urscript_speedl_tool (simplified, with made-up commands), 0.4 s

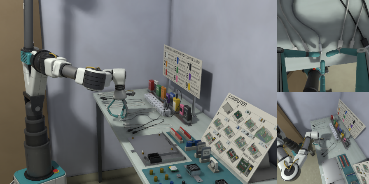R -103 788 1845, 0 100 0, -36 1 -93, 23, tips 0 -18 168, 15 9 167, -16 8 167. Base. Camera 796, 0 31 95, 100 -1 0

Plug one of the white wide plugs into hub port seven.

speedl(in_tool([0.027, 0.003, -0.020, 0.01, 0.00, 0.65]), a=5)
rq_move(221)
set_thumb([0.000, 0.000, 0.000])
set_index([0.000, 0.000, 0.000])
set_middle([0.000, 0.000, 0.000])
set_base([0.000, 0.000, 0.000])
